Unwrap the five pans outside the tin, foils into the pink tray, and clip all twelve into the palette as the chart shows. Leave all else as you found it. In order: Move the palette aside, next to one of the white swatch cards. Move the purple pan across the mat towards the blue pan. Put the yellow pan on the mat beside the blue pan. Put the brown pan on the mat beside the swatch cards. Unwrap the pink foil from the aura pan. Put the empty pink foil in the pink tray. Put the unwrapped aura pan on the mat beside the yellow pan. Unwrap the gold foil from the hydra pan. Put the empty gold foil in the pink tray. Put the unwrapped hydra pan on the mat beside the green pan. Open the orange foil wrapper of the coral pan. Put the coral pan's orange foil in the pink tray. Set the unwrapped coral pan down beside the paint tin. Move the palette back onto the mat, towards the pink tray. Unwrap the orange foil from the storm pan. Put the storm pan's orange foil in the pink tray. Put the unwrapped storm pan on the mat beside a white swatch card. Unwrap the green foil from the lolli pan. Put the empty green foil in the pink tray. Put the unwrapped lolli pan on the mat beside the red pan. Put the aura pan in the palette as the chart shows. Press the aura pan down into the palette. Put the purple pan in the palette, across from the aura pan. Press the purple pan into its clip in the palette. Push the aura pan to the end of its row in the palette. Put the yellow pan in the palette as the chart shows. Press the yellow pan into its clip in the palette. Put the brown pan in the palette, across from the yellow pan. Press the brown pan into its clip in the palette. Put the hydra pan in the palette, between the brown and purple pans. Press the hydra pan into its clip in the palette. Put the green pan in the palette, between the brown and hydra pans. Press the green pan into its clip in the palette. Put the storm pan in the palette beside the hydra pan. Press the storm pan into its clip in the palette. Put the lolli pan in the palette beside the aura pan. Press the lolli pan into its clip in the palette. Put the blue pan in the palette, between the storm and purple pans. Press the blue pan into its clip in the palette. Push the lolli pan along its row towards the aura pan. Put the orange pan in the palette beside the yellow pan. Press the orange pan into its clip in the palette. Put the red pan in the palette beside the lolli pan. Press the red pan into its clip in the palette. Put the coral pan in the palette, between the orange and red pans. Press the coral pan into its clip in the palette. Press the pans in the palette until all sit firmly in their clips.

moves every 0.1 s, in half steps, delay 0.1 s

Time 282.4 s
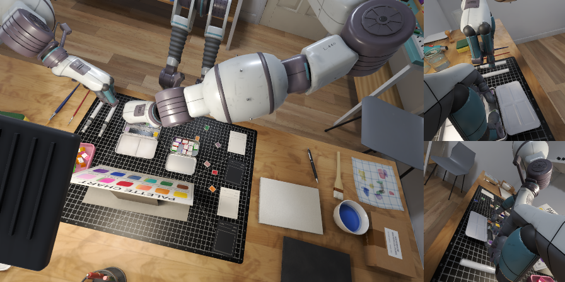C561 R442648358519598493591480464000t530554600i526560654m508554593e355614467 L470654350507596528600495494009t524463633i526421635m508446593e594557348

R551502488501504502500 L594482510470508507500e597460540
R565502485501506502500 L611486510465510510500e612462555
R576502481500508500500 L617490513465510510500e622470568
R580504479502508499500 L613492515464510509500
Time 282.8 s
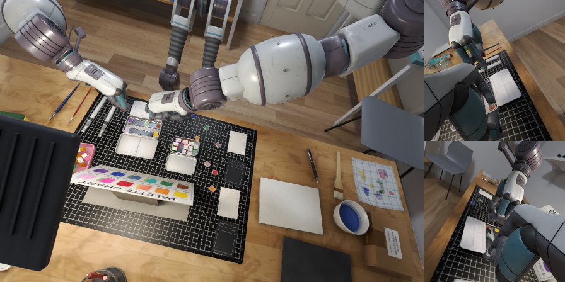C561 R453648355518598493590480461000t530554600i526560654m508554593e359618461 L489651351501600506599499490009t524463633i526421635m508446593e612548356

R570508482500506500500 L612492513464510509500
R556516485500504500500 L610492513465510508500
R541518491 L600494511470508507500e600504598
R527516494 L583496509475508505500
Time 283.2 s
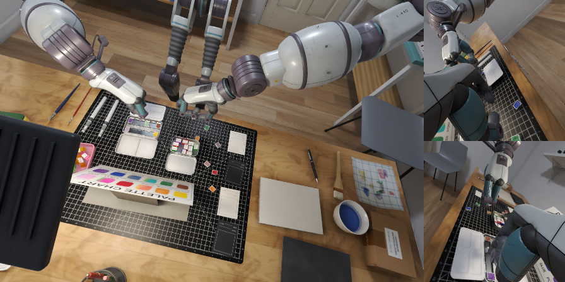C561 R466651351518598493588480457000t530554600i526560654m508554593e367625454 L512649353494598480598503483009t524463633i526421635m508446593e638546375

R511510496 L560498506481506503500
L541500505488504502500e544522558
L522500502
R500500500
